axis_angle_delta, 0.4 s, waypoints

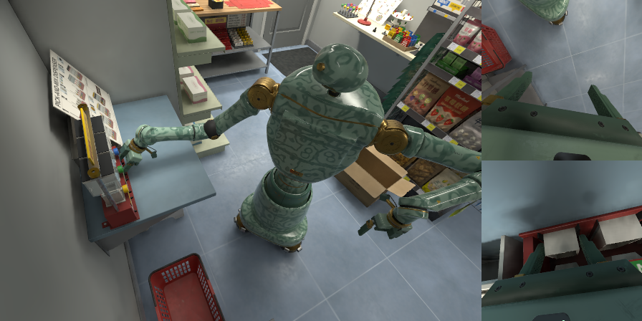R 452 -732 794, 55 -45 -70, 63 78 0, 66. L 295 357 864, 0 -1 -100, -34 94 -1, 110. Base. Camera 865 -56 1680, -61 -18 -77, -40 91 10

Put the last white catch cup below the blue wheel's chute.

right position: -2.2 1.8 2.8; rotation: 0.94 -0.25 0.21 0.1; gripper: 6.6
left position: 0.0 0.0 0.0
base: 0.0 0.0 0.0
